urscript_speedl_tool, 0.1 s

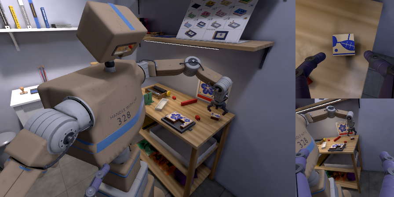R -39 299 160, 55 7 84, 80 24 -54, 126, tips 0 -74 146, 0 74 147. L 490 561 852, 29 85 44, 84 0 -55, 71, tips 0 44 146, 0 -44 147. Base. Camera 634, 0 46 89, 100 1 0

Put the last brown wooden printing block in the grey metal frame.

speedl(in_tool([0.000, 0.000, 0.000, 0.00, 0.00, 0.00]), a=5) # right
rq_move(0) # right
set_thumb([0.000, 0.000, 0.000]) # right
set_index([0.000, 0.000, 0.000]) # right
speedl(in_tool([0.007, -0.002, 0.007, 0.00, 0.03, -0.02]), a=5) # left
rq_move(111) # left
set_thumb([0.000, 0.000, 0.000]) # left
set_index([0.000, 0.000, 0.000]) # left
set_base([0.000, 0.000, 0.00])
